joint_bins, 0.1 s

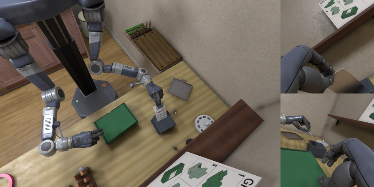R joints 4 36 21 63 64 -94 -67, 567 -123 151, 6 65 -75, 49 64 59, 25, tips 15 26 124, 23 66 125, 6 67 125, -10 41 66, -21 39 59. L joints -36 37 91 76 70 -59 -110, 646 254 155, 87 -15 -47, -47 8 -88, 0, tips 15 -40 123, 24 -50 125, 8 -50 125, -10 -43 56, -22 -42 51. Torso joints 658. Base. Camera 777 -69 953, -29 32 -90, 62 78 7

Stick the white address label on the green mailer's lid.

128 134 122 125 121 126 126 69 128 128 128 128 128 128 128 128 128 128 128 128 128 128 128 109 128 137 141 128 134 132 0 128 128 128 128 128 128 128 128 128 128 128 128 128 128 128 128 128 128 128
